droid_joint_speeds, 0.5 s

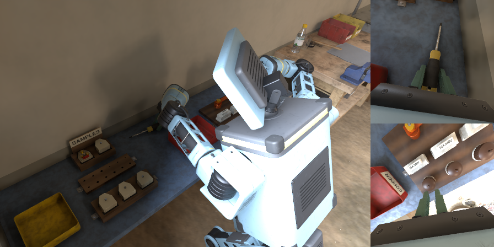R joints 125 60 -80 134 103 -99 93, 362 -240 155, 0 0 -100, -30 -95 0, 15. L joints 122 -6 -122 52 -91 93 -43, 617 104 18, 9 58 -81, 99 -16 0, 33. Torso joints 391. Base. Camera -182 706 973, 51 -52 -68, -66 -75 7

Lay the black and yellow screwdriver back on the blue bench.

[0.00, 0.00, 0.00, 0.00, 0.00, 0.00, 0.00, 0.86, 0.02, 0.01, 0.01, 0.02, 0.01, 0.01, 0.00, 0.56, 0.000, 0.000, 0.000, 0.000]
